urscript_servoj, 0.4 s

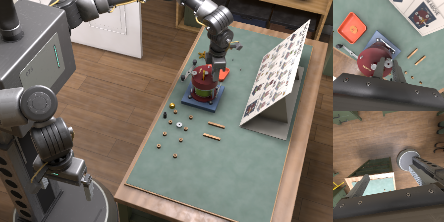R joints 158 37 -141 107 -77 46 -135, 440 -371 458, 0 0 -100, -99 -10 0, 110. L joints 104 41 -120 71 -74 16 147, 595 441 173, 0 0 -100, 46 -89 0, 22. Torso joints 847. Base. Camera 868 -813 1418, -23 61 -76, 93 37 2
servoj([2.7589, 0.6543, -2.4574, 1.8712, -1.3486, 0.8061, -2.3537]) # right
rq_move(0) # right
servoj([1.8109, 0.7225, -2.0872, 1.2476, -1.2880, 0.2788, 2.5691]) # left
rq_move(204) # left
set_torso([0.847])
set_base([0.000, 0.000, 0.0000])

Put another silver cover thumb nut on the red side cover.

servoj([1.7997, 0.7236, -2.0849, 1.2494, -1.2794, 0.2721, 2.5716]) # left
rq_move(225) # left
set_base([0.000, 0.000, -0.0003])
